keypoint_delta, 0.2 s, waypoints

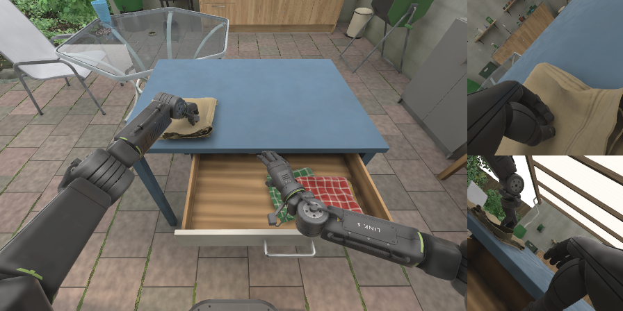R 94 507 367, -27 71 66, -26 -71 66, 74, tips 13 -4 105, 18 83 105, 3 83 105, -10 83 102, -23 82 89. L -154 530 617, 3 99 14, -21 14 -97, 5, tips 10 -32 104, 17 -49 105, 3 -49 106, -11 -49 102, -23 -51 92. Base. Head 0 50. Camera 1339, 0 77 64, 100 0 0

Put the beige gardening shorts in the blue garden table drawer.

R500500500498497503501504498t500500500i500500500m500500500r500500500l500501500 L509504497501500494503499503t505503501i500500500m500500499r500500500l500500500 B500500500 E499500
